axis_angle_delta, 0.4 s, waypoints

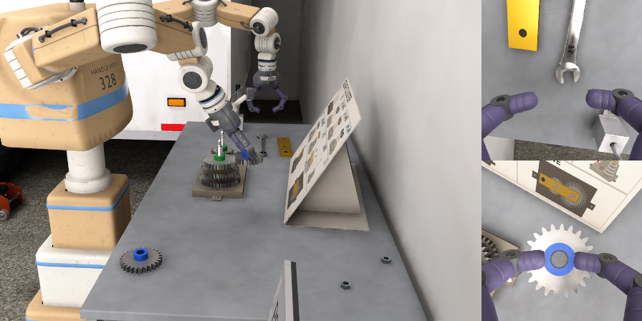R 460 -182 150, 49 21 -85, 40 -91 0, 22, tips 0 -22 130, 0 17 130. L 494 386 92, 0 0 -100, -98 -21 0, 43, tips 0 30 130, 0 -30 130. Base. Camera 497 -1280 562, -5 93 -36, 100 6 1

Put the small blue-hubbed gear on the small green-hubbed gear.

right position: -5.2 14.1 2.6; rotation: -0.01 0.02 1.00 17.2; gripper: 0.8; thumb: 0.0 1.2 -0.7; index: 0.0 -2.1 -1.2
left position: 0.0 0.0 0.0; gripper: 4.3; thumb: 0.0 0.0 0.0; index: 0.0 0.0 0.0
base: 0.0 0.0 0.0
